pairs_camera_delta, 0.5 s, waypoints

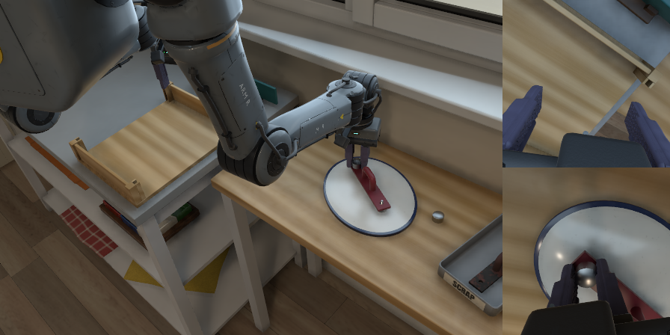R 254 -15 1161, 13 72 68, 92 16 -35, 24. L -177 -213 1238, 14 72 68, 92 16 -36, 94. Base. Camera 1643, -14 -72 -68

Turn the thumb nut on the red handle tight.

R: position x=-1 y=-1 z=+0 rotation rx=+9.1 ry=+47.5 rz=+44.1 grip=-24 | L: position x=+0 y=+1 z=+1 | base forward=+0 left=+0 turn_left=+0.0
